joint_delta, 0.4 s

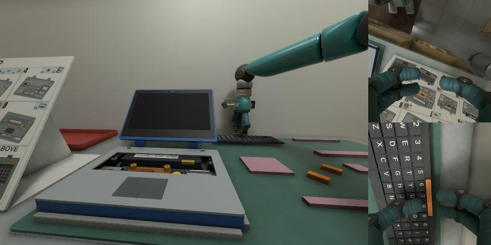R joints 103 70 -83 67 99 -81 39, 612 -378 31, 0 -1 -100, 94 -33 0, 18, tips 0 -18 129, 12 17 131, -12 17 130. L joints 108 104 -52 119 118 -107 -42, 371 342 250, 0 1 -100, 1 100 1, 24, tips 0 22 129, 12 -20 131, -12 -20 130. Torso joints 402. Base. Camera 188 -24 166, 95 -25 -18, -25 -97 0

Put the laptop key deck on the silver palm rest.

R490496501499497509500499t500500500i500500500m500500500 L500500500500500500500499t500501500i500500500m500500500 B500500500
